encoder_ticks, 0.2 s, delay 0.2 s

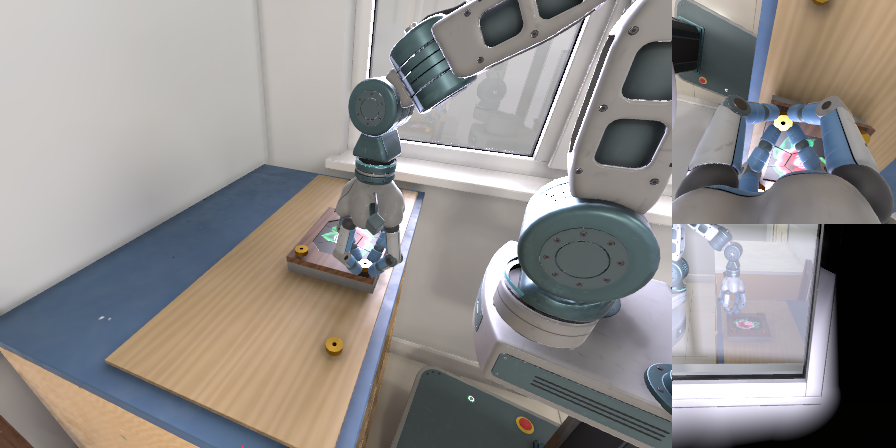R joints -71 75 -4 135 0 49 16, 370 142 63, 0 0 -100, 94 -34 0, 22, tips 0 -22 155, 20 0 155, 0 19 155, -20 0 155. Torso joints 527. Base. Camera 216 545 393, 40 -76 -51, -87 -49 4
1236,2899,1998,3583,2048,2610,2232,22,0,-22,155,20,0,155,0,19,155,-20,0,155,527,0,0,2048

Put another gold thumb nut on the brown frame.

1222,2919,2008,3572,2046,2610,2829,7,0,-18,154,12,1,151,1,14,153,-13,1,152,527,0,0,2048
